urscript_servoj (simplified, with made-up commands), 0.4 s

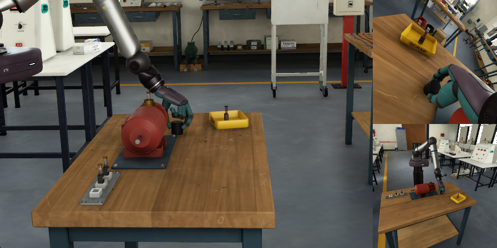R joints -42 63 -7 93 31 -13 -11, 529 322 31, 0 0 -100, 95 33 0, 30, tips 15 25 124, 23 71 126, 6 70 125, -9 40 65, -21 39 59. Torso joints 834. Base. Camera 1358 -1442 531, -40 88 -25, 91 40 -3
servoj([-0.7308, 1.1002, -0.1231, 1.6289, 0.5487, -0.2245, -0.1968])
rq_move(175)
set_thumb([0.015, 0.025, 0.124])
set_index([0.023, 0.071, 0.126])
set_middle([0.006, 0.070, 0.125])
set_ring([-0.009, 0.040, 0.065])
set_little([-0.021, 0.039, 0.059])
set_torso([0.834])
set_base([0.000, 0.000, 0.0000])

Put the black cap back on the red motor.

servoj([-0.6962, 1.0688, -0.0927, 1.6435, 0.4945, -0.2148, -0.2157])
rq_move(219)
set_thumb([0.020, 0.067, 0.105])
set_index([0.021, 0.046, 0.116])
set_middle([0.006, 0.047, 0.115])
set_ring([-0.009, 0.040, 0.061])
set_little([-0.020, 0.039, 0.055])
